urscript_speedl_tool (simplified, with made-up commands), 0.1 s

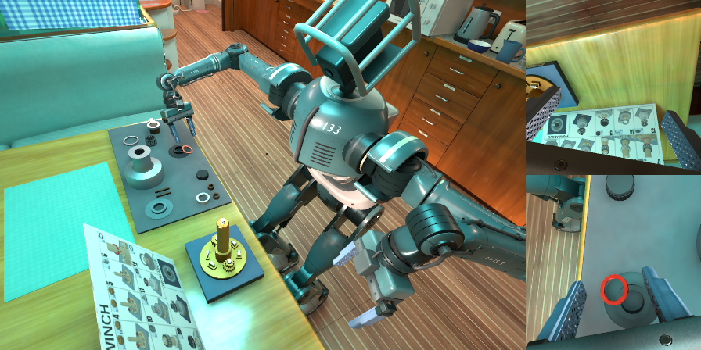R -243 678 915, 29 91 -30, -70 -2 -72, 62. L 209 519 249, -34 94 -1, 6 1 -100, 110. Base. Camera 772, 6 68 73, 100 -9 0

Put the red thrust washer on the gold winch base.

right: speedl(in_tool([-0.026, -0.018, 0.037, 0.45, -0.40, -1.16]), a=5)
right: rq_move(81)
left: speedl(in_tool([0.000, 0.000, 0.000, 0.00, 0.00, 0.00]), a=5)
left: rq_move(0)
set_base([0.000, 0.000, 0.00])
